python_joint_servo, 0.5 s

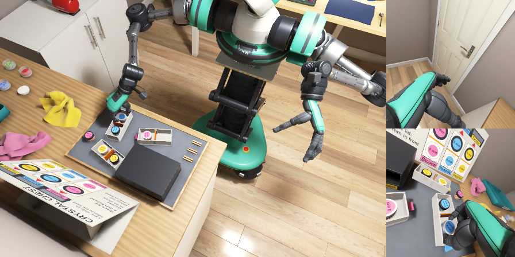R joints 51 72 -49 111 43 -74 64, 528 -368 43, -1 -1 -100, 90 -45 0, 22, tips 15 21 124, 15 70 126, 7 45 64, -10 41 57, -21 41 51. L joints 70 74 -36 133 53 -97 134, 499 280 294, 66 -37 -65, -36 -92 17, 96, tips 15 12 123, 21 -106 124, 4 -106 125, -13 -107 122, -28 -104 102. Torso joints 238. Base. Camera 960 190 976, -47 -24 -85, -45 89 0
right.servo_j([0.897, 1.248, -0.851, 1.929, 0.756, -1.299, 1.122])
right.gripper.move(0.022)
right.move_thumb(0.015, 0.021, 0.124)
right.move_index(0.015, 0.070, 0.126)
right.move_middle(0.007, 0.045, 0.064)
right.move_ring(-0.010, 0.041, 0.057)
right.move_little(-0.021, 0.041, 0.051)
left.servo_j([1.228, 1.284, -0.632, 2.321, 0.932, -1.685, 2.337])
left.gripper.move(0.096)
left.move_thumb(0.015, 0.012, 0.123)
left.move_index(0.021, -0.106, 0.124)
left.move_middle(0.004, -0.106, 0.125)
left.move_ring(-0.013, -0.107, 0.122)
left.move_little(-0.028, -0.104, 0.102)
torso.move(0.238)
base.move(0.000, 0.000, 0.000)

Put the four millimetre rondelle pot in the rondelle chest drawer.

right.servo_j([0.898, 1.247, -0.852, 1.928, 0.755, -1.298, 1.121])
right.gripper.move(0.028)
right.move_thumb(0.015, 0.017, 0.124)
right.move_index(0.016, 0.074, 0.125)
right.move_middle(0.007, 0.044, 0.064)
right.move_little(-0.021, 0.041, 0.052)
